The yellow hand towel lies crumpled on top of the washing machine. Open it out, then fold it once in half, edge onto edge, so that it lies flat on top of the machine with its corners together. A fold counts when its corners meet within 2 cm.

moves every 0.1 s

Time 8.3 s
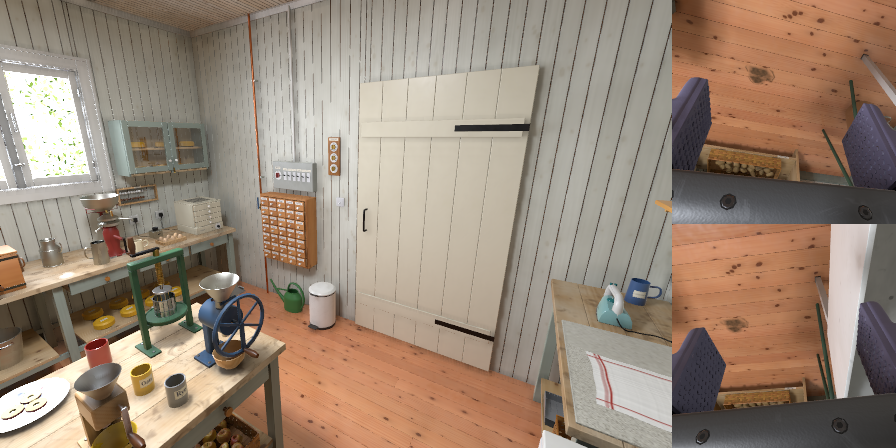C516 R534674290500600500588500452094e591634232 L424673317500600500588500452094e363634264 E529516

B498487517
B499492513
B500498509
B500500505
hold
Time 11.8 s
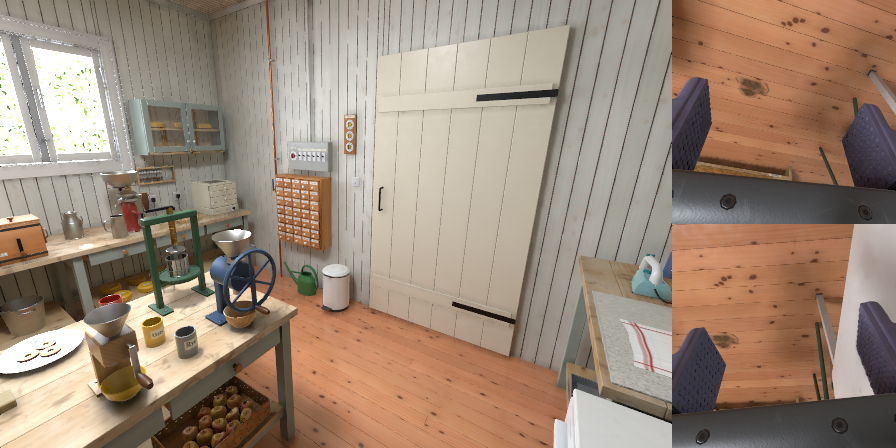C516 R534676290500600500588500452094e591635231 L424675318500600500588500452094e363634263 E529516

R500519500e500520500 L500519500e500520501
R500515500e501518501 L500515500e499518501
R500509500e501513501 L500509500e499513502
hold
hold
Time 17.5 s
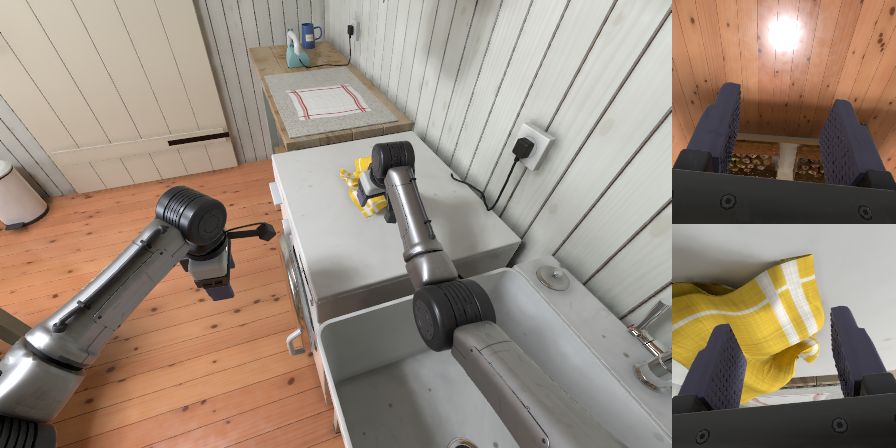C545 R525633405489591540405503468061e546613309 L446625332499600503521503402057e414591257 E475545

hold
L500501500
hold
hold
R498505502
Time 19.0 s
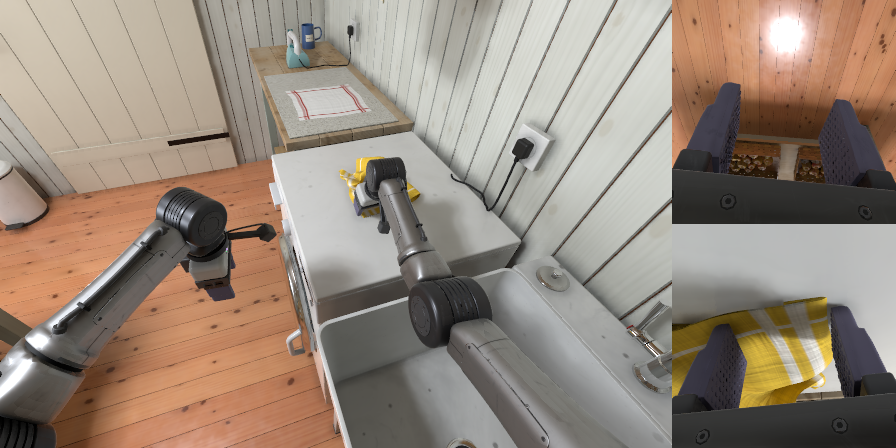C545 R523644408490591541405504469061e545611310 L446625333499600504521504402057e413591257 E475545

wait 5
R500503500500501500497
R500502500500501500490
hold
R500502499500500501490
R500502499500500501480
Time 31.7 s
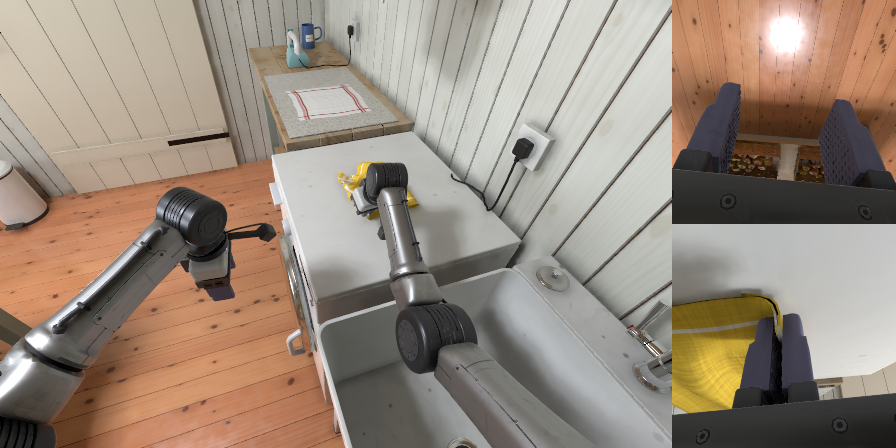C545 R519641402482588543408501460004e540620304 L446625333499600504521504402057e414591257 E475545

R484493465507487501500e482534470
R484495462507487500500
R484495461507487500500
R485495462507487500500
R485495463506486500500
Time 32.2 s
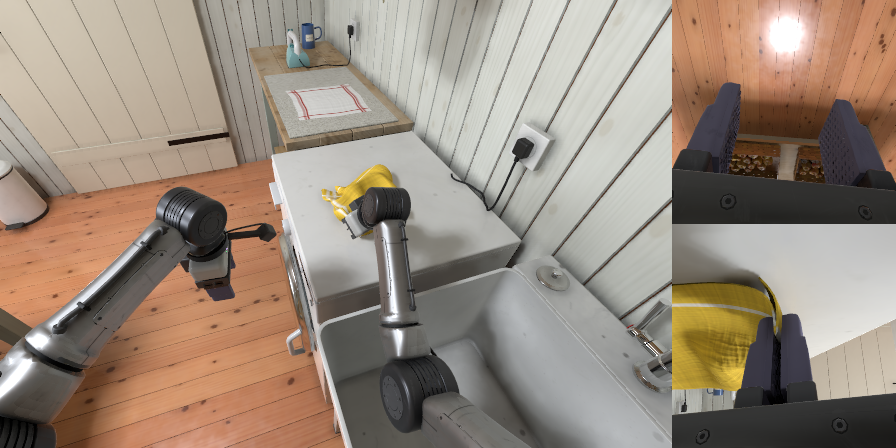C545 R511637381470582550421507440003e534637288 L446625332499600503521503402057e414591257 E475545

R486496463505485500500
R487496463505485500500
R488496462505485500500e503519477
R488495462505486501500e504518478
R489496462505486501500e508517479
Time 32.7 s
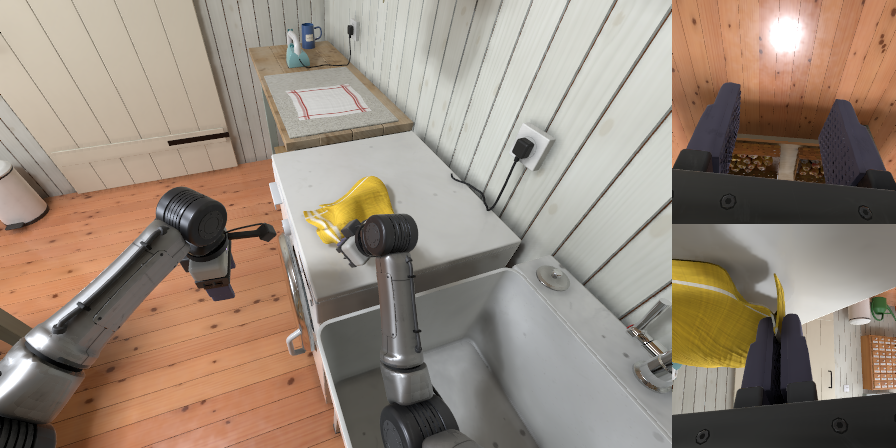C545 R505635361457577548438514423003e534647275 L446625332499600503521503402057e414591257 E475545

R490496463505486500500e510516481
R493498470503488500500e509512486
R495499480502492500500
R497499491501496500500
hold
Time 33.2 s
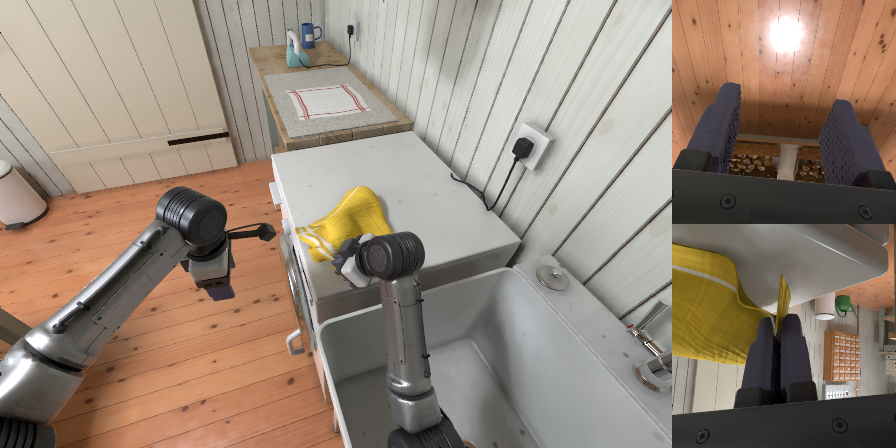C545 R502634350451574545449517415003e537652268 L446625332499600503521504402057e414591257 E475545

hold
hold
hold
B500500499
B500500490
B500500474
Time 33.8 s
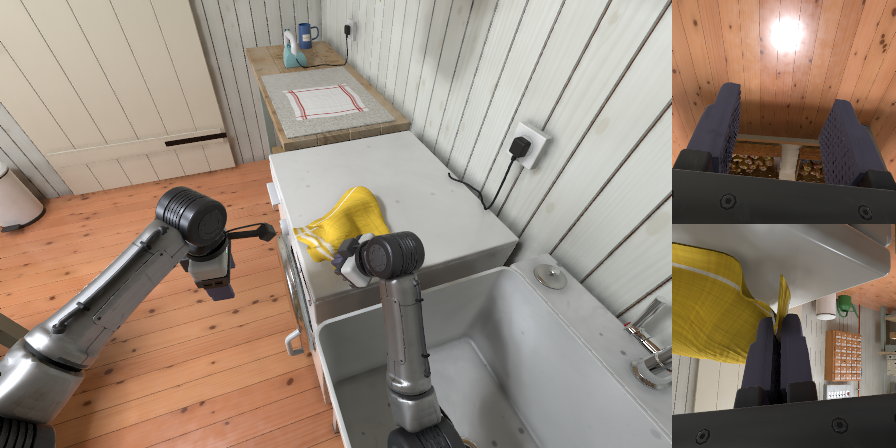C545 R502634350450574545450517415003e537652268 L446625332499600503521504402057e414591257 E475545

R501500500 B500500455
B500500441
B500500435
B500500435
B500501443
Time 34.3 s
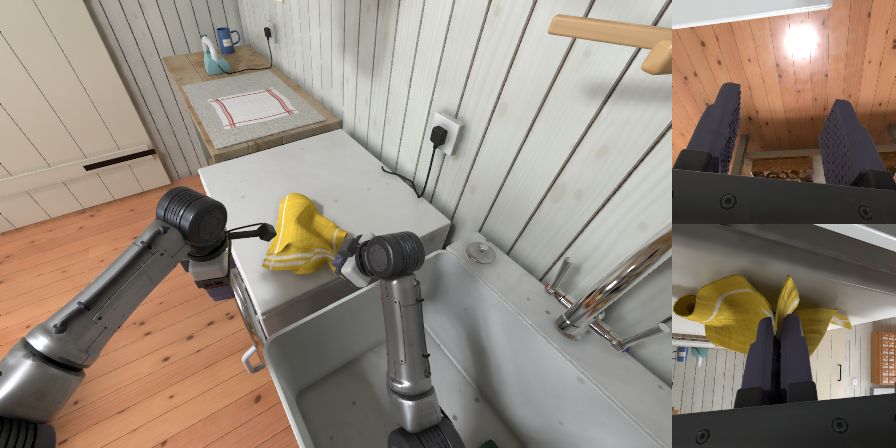C545 R502634350450574545450517415003e535652269 L447625333499600503521503402057e412591255 E475545

B500501457
B500500476
hold
hold
hold
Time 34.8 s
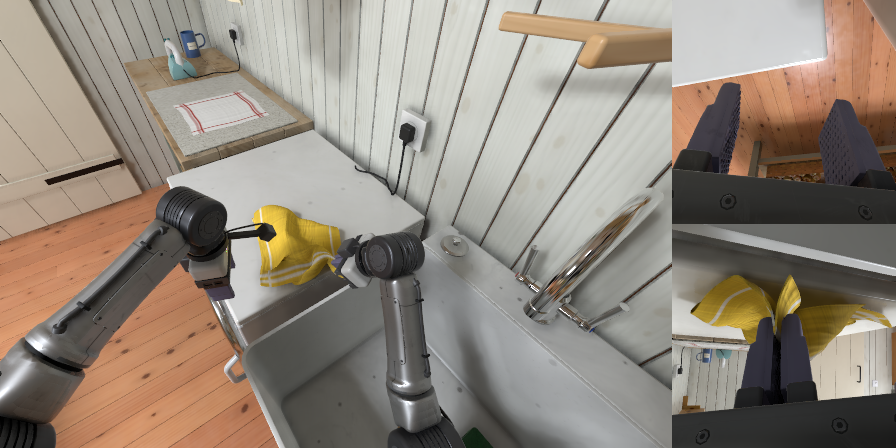C545 R502634350450574545450517415003e537652268 L446625332499600503521504402057e414591257 E475545

hold
hold
hold
hold
hold
L506502505
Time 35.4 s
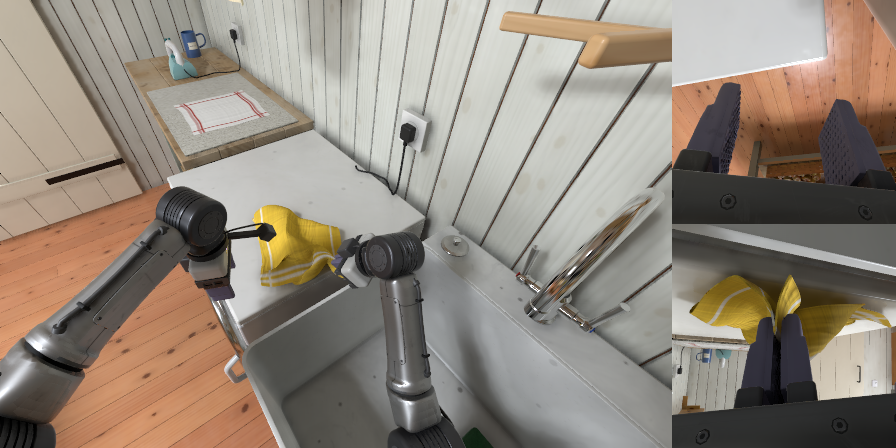C545 R502634350450574545450517415003e537652268 L446625332499600504521504402057e414591257 E475545

L513505511500500500497
L521509518
L524513521500501500500
L525517522
L523521520
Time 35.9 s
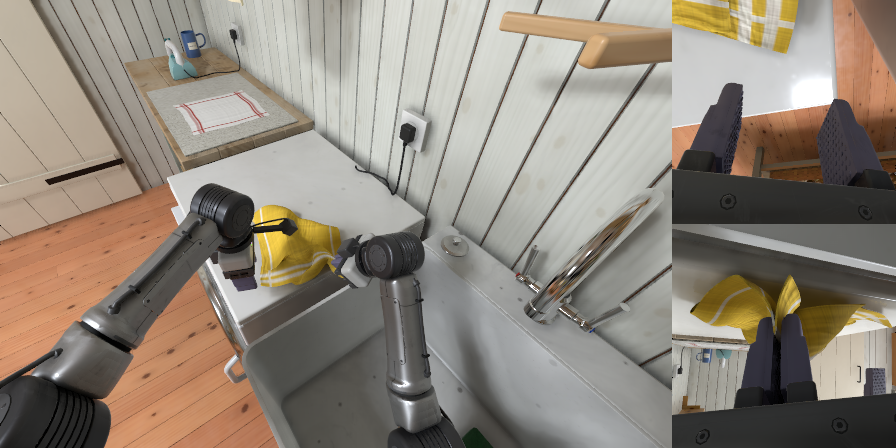C545 R502634350450574545450518415003e537652268 L455629340500600503520503402055e427591264 E475545

L520527517
L515530513501501500497
L509527508
L504521503500501500500
L500517501
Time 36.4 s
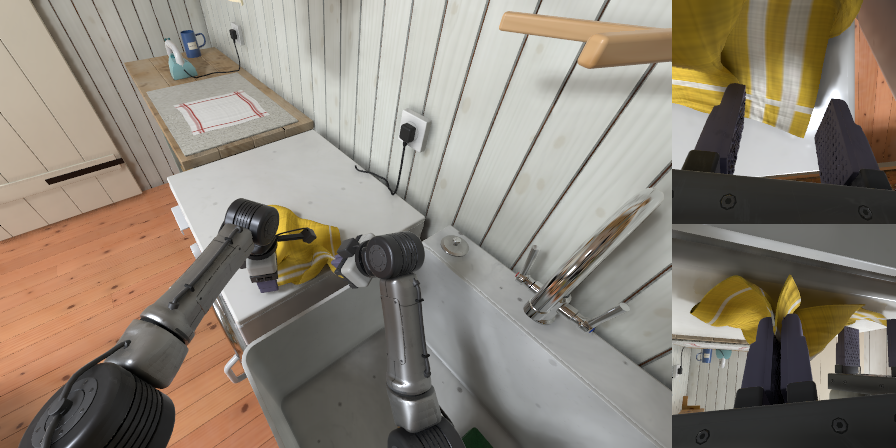C545 R502634350450574545450517415003e537652268 L463644347500600503519503402051e441595267 E475545

L499512500
L500506500
hold
L500503499
hold
L500503499499500500497
hold
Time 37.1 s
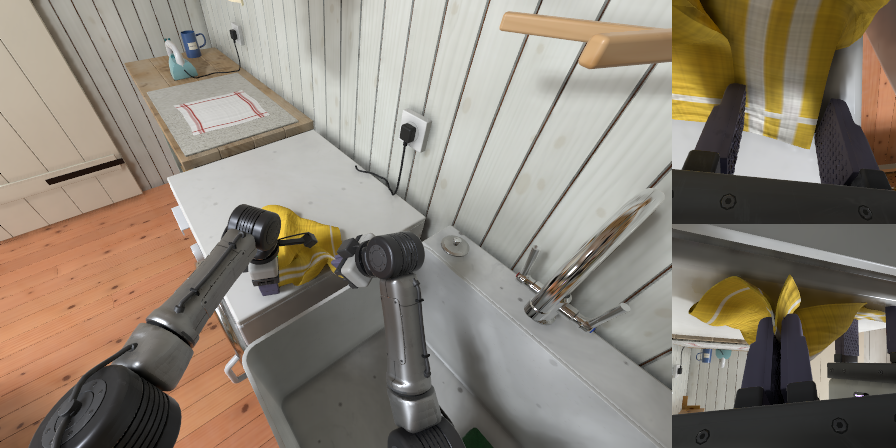C545 R502634350450574545450517415003e537652268 L463646347499600504518504402051e441596267 E475545

L500502499
L500502499499500500467
hold
hold
L500502498
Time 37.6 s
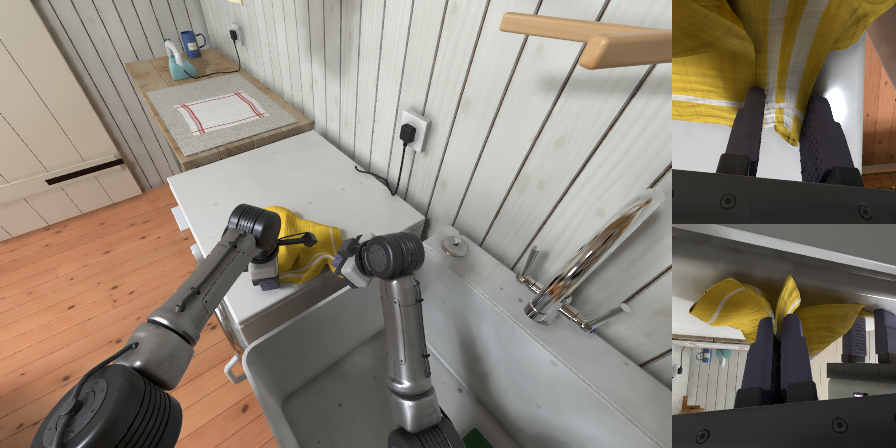C545 R502634350450574545450517415003e537652268 L463646348499600504518504402023e442596267 E475545

hold
hold
L500503497499500500490
L500503497499500500490
L500503498500500500490
hold
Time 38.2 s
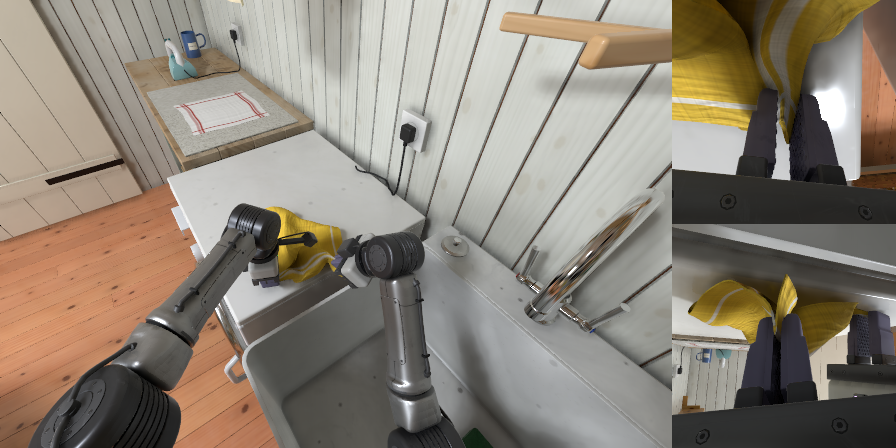C545 R502634350450574545450517415003e537652268 L463646347500600504518504402013e441596267 E475545

L499504498499500500493
L499504498499500500494
L499505498
hold
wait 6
R500500501501498499500 L498504498500498501500
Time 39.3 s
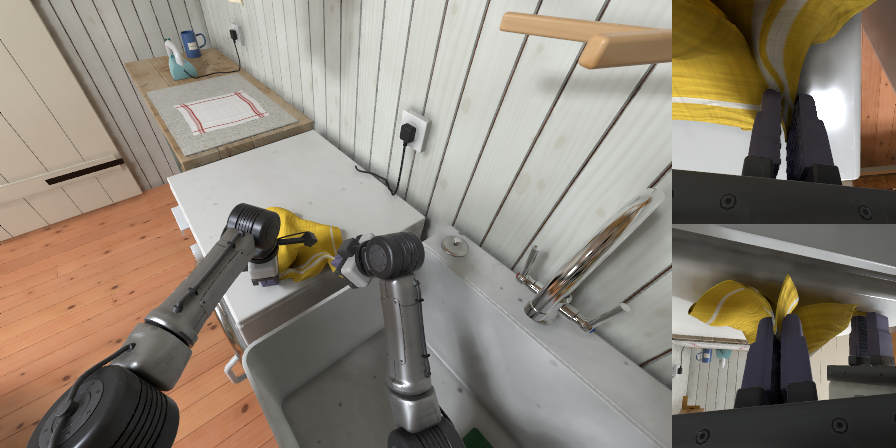C545 R502634350450574545450517415003e537652268 L463645347500600504518504402009e441596267 E475545

R500500503503494498500 L497504497502497502500
R500499506505490497500 L495503497505495502500
R499497509507486496500 L493501496507494502500
R498495510508483495500 L491498496509493503500
R498494510508482495500 L492494497509493503500e476501491
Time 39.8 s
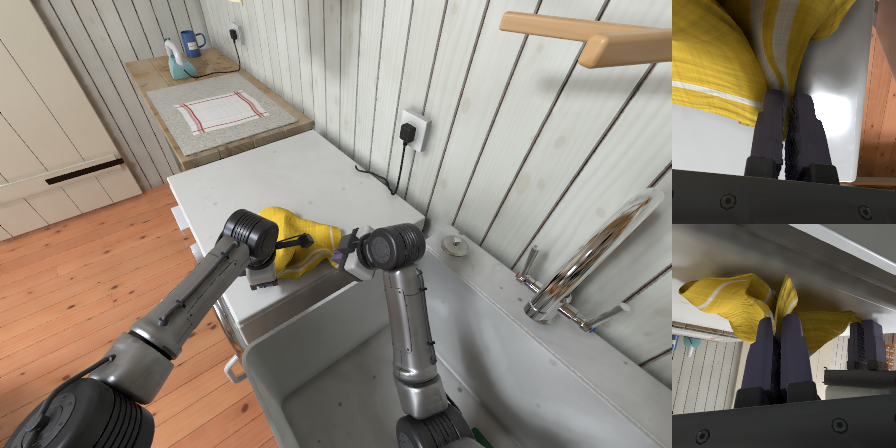C545 R501633354446574542468528409003e542651273 L461645346496599515526515405007e432598264 E475545

R499493509508483495500 L493490498510493503500
R499491509508483495500 L494487498510493503500
R498490508508482494500 L494486498510493503495
R498489508508482494500 L494484498510493503500
R498488507508483495500 L494482499510493503500
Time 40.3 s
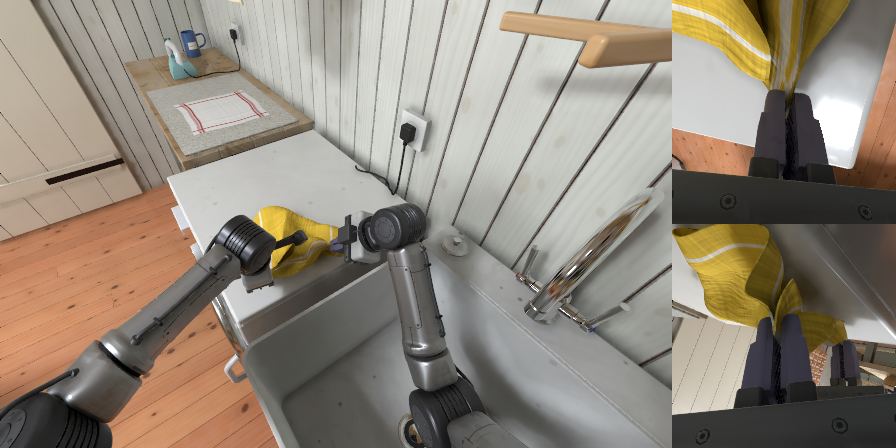C545 R500628358442574534501543410003e547646283 L457638345488594531536534413004e422598260 E475545

R497486507508483495500 L495481498509493503500
R497485506508482495500 L495480498509493503500
R497484506508482495500 L495478499510493503500
R498484505509483494500 L495477499510493503500
R498483505509483495500 L495476499510494503500
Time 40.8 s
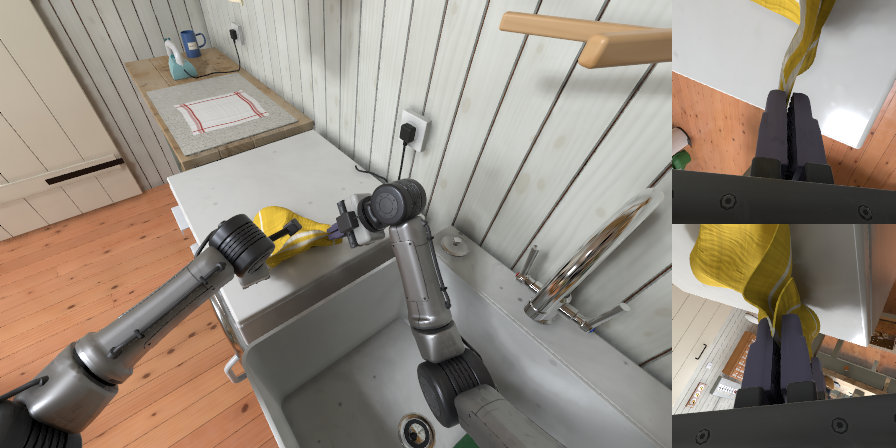C545 R499621361439575527529553420003e551639292 L455629345479587544543548424003e417595258 E475545

R497480505510487497500 L495474499511495504500
R496476505512491500500 L495470499513496506500
R495468505515497504500 L497462498514498508500
R494459506517501508500 L498453497515499510500e491478499
R494452505517503509500 L498446496516500511500e490471499
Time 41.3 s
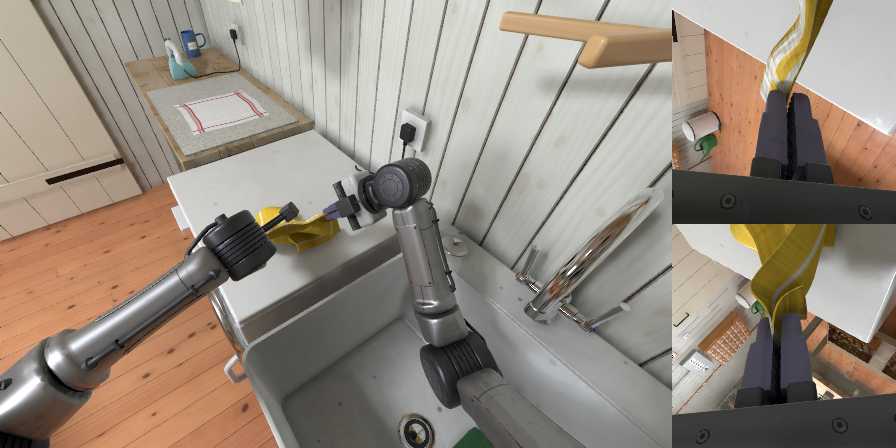C545 R497608364435568533541568439003e552634297 L453612344468573560542568439003e412588257 E475545

R494448505517503509500 L499441496516500511500
R494445504517503509500 L500439495515500511500
R494445504516503509500 L501440494515500511500
R496447503517503509500 L502442493516500511500
R497449501517503509500 L503446492516500511500
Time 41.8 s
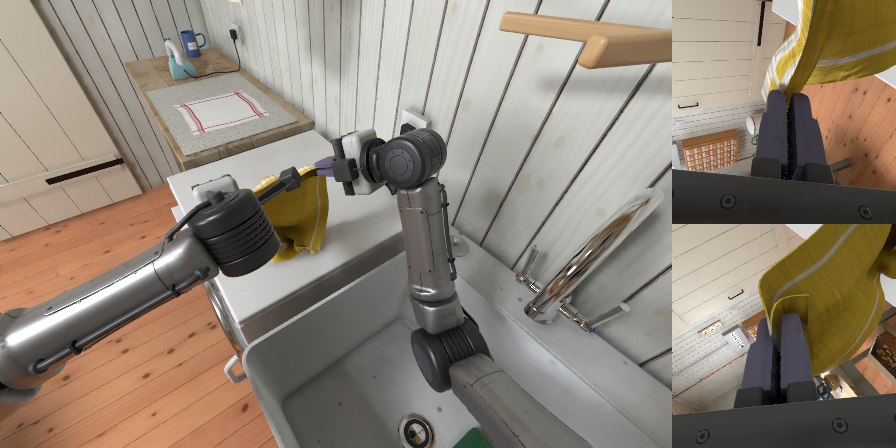C545 R494578366428542555524590464003e547628301 L453579340455543578524590464003e409573257 E475545

R500453498518502510500e497493504 L506451490516500511500
R503457494517501511500e499497502 L507455487517500511500
R507460488517500512500 L510458484517500511500e499476497
R510461483517500512500 L512460481517500512500
R514463478517500512500 L514462479517500512500
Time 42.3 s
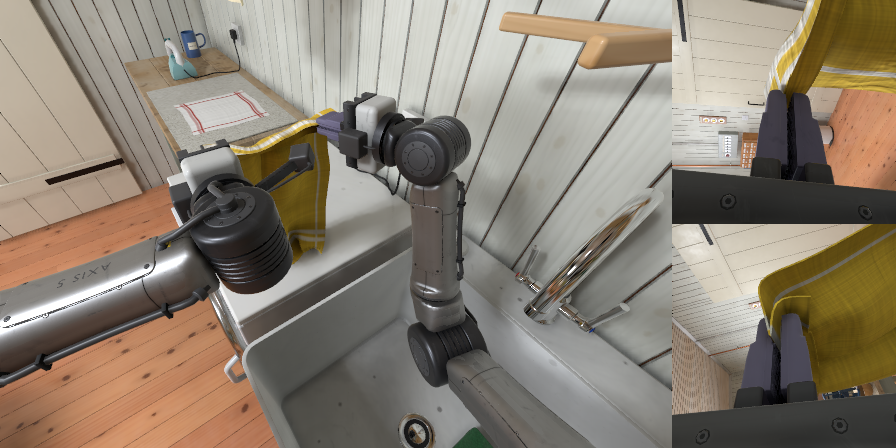C545 R496556362424509564505600493003e546626301 L457555333450509586505600493003e409561255 E475545

R516465475516500512500 L515464477516500511500
R519466472516500511500 L517466474516499511500
R519469471516500510500 L517470474515499511500
R516476477512500508500 L514477480512500508500
R511485484508500506500 L510485487508500505500e504487499
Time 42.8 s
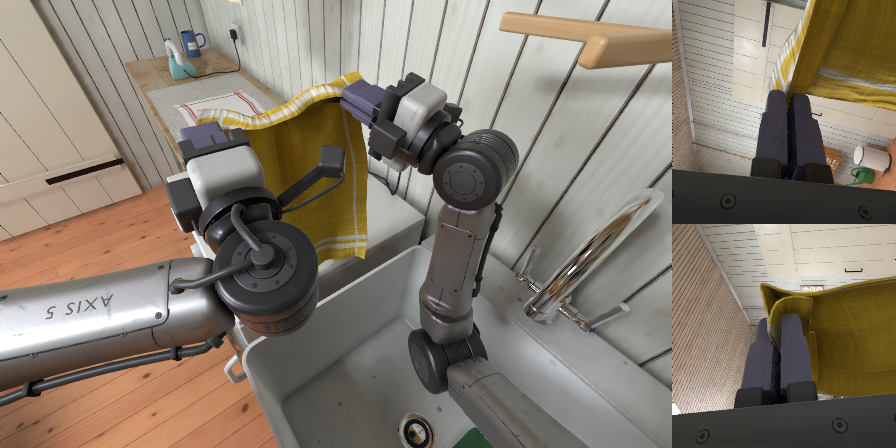C545 R505539348425478563487597519003e546629300 L466539321451477584487597519003e411552255 E475545

R505493492504500503500 L504493494504500503500
L501498498
hold
L500500500
L500500500
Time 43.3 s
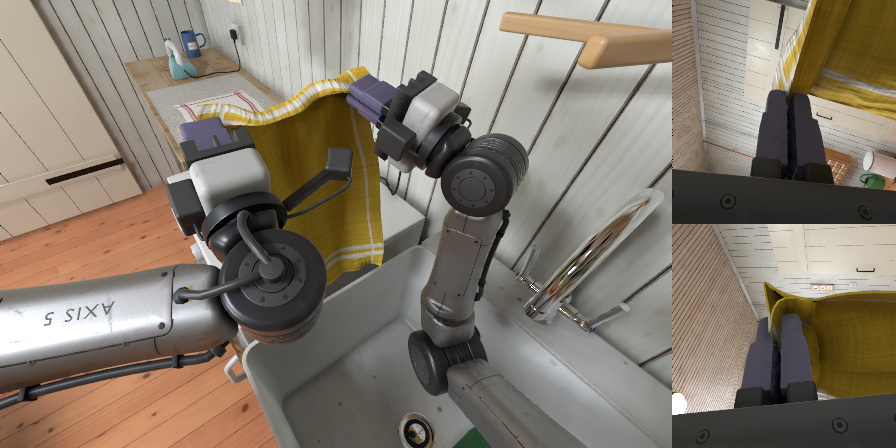C545 R507538346426473562484596523003e546629299 L467537319451473583484596522003e412550255 E475545

hold
hold
hold
hold
hold
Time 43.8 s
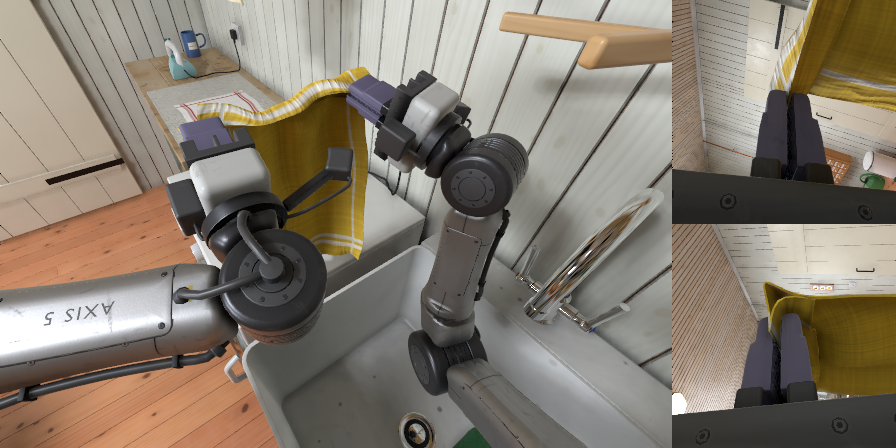C545 R507538346426474562485596522003e546629299 L467537319451473583484596522003e412550255 E475545

hold
hold
hold
hold
hold
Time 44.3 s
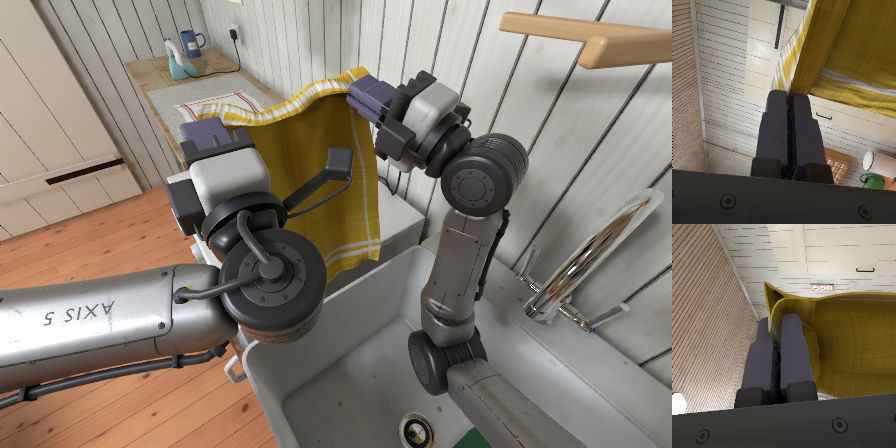C545 R507538346426474562485596522003e546629299 L467537319451473583484596522003e412550255 E475545

hold
hold
hold
hold
hold
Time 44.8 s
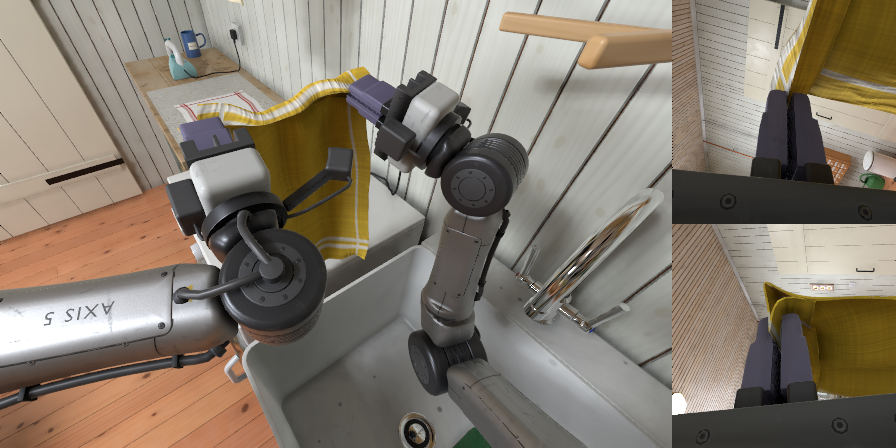C545 R507538346426474562485596522003e546629299 L467537319451473583484596522003e412550255 E475545

hold
hold
hold
hold
hold
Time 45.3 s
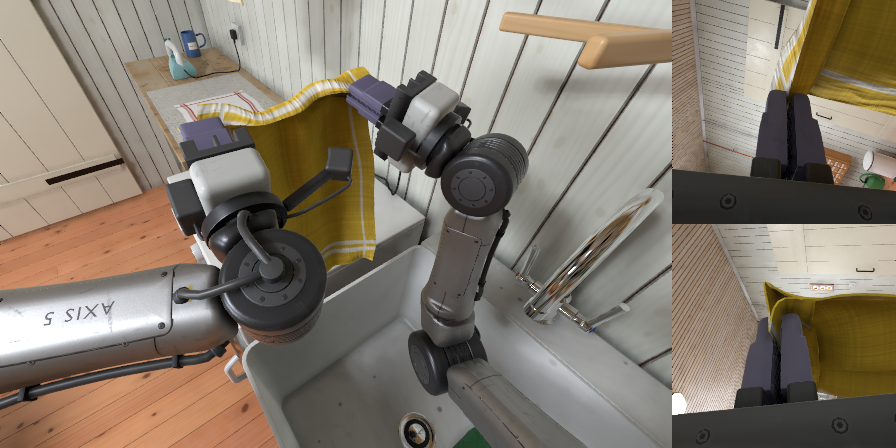C545 R507538346426474562485596522003e546629299 L467537319451473583484596522003e412550255 E475545

hold
hold
hold
hold
hold
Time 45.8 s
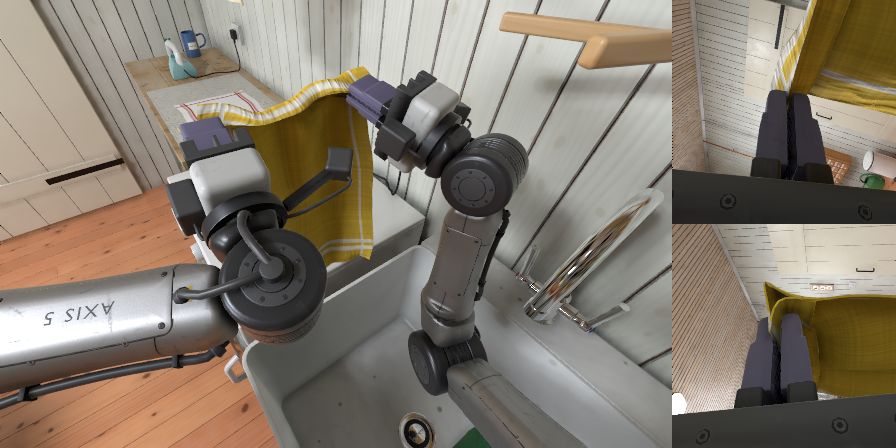C545 R507538346426474562485596522003e546629299 L467537319451473583484596522003e412550255 E475545

hold
hold
hold
hold
hold
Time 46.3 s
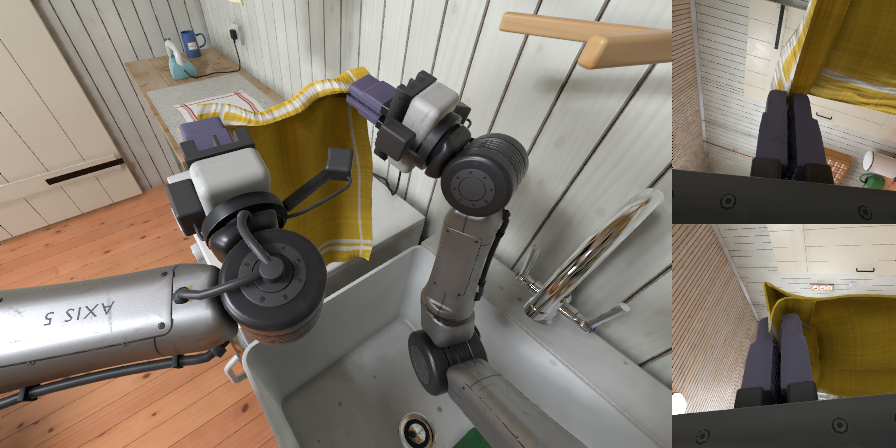C545 R507538346426474562485596522003e546629299 L467537319451473583484596522003e412550255 E475545

hold
hold
hold
hold
hold
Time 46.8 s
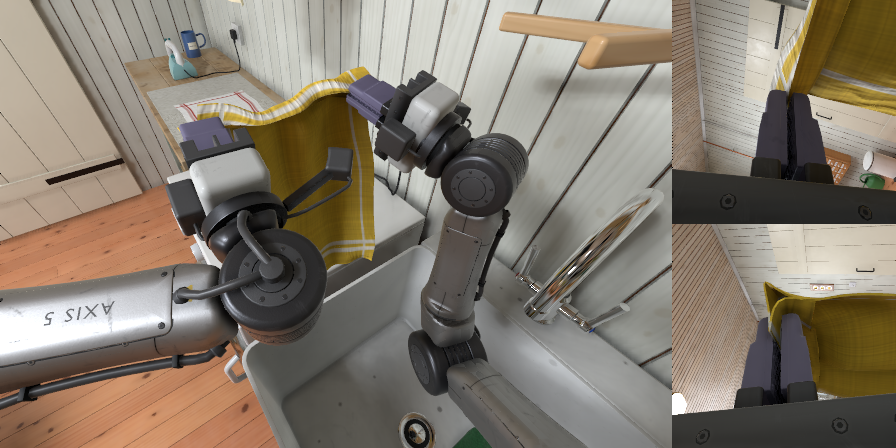C545 R507538346426474562485596522003e546629299 L467537319451473583484596522003e412550255 E475545

hold
hold
hold
hold
hold
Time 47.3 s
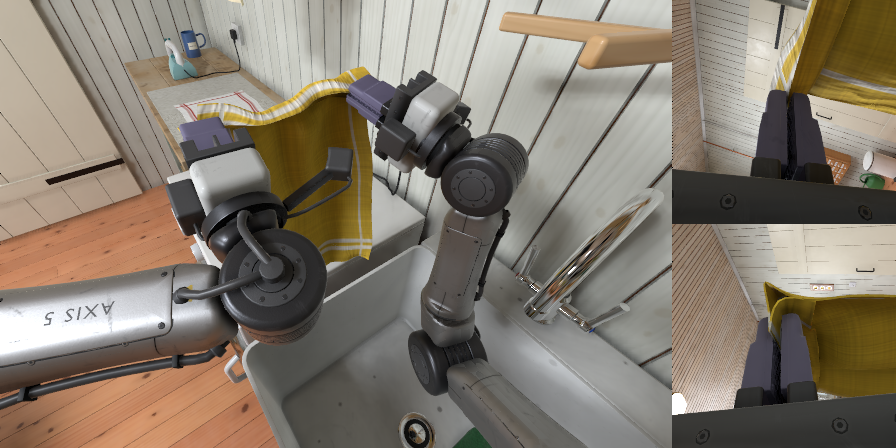C545 R507538346426474562485596522003e546629299 L467537319451473583484596522003e412550255 E475545

R500503500 L497499498
R500506499 L494499495
R500508499 L492499493
R501507499 L493499493
hold
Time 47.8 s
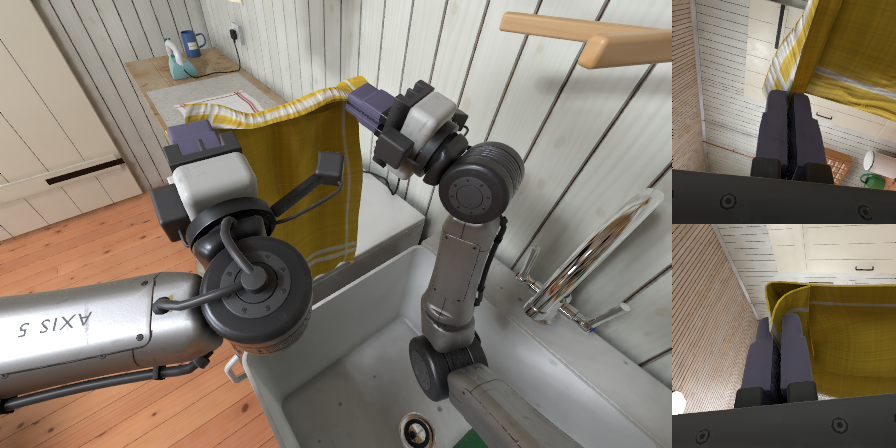C545 R506540346426474561484596523003e547632298 L465537317452473583484596522003e409550253 E475545

hold
R502500502 L498499499501499500500
hold
hold
hold
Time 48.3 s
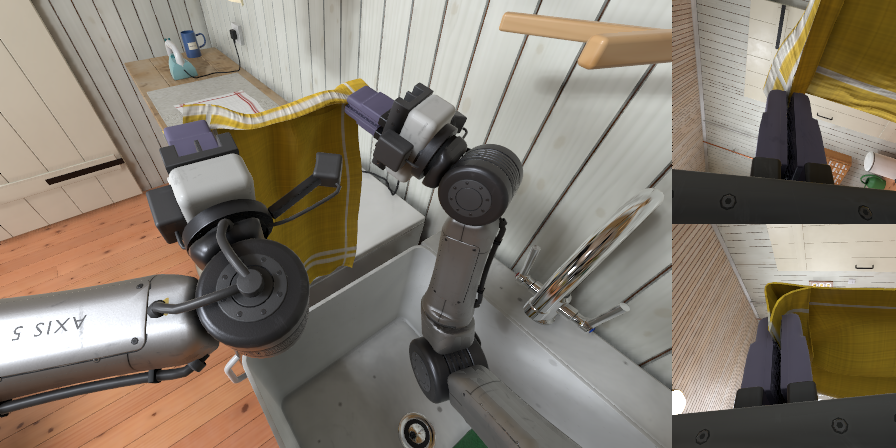C545 R506541345425474561484596522003e547632297 L464537317452473583484596522003e409550253 E475545

R503500502
hold
hold
hold
hold
